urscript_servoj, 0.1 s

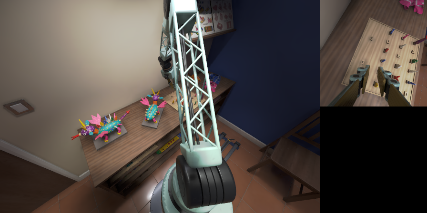R joints 32 47 95 147 -36 70, 704 -552 176, -8 -33 -94, -96 -22 16, 26. Torso joints 220. Camera 44 159 832, 56 -45 -70, -63 -78 0
servoj([0.5619, 0.8175, 1.6654, 2.5638, -0.6271, 1.2249])
rq_move(217)
set_torso([0.220])

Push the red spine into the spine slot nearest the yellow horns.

servoj([0.6366, 0.8431, 1.6510, 2.6124, -0.5673, 1.1900])
